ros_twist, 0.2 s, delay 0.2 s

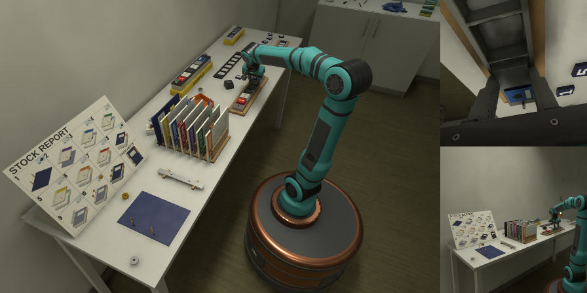R 425 -426 46, -5 -42 -91, 99 -11 0, 40. Camera 184 938 873, 22 -68 -70, -95 -31 1

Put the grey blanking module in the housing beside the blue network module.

twist: {linear: {x: 0.000, y: 0.000, z: 0.000}, angular: {x: 0.00, y: 0.00, z: 0.00}}
gripper: {position: 0.051}
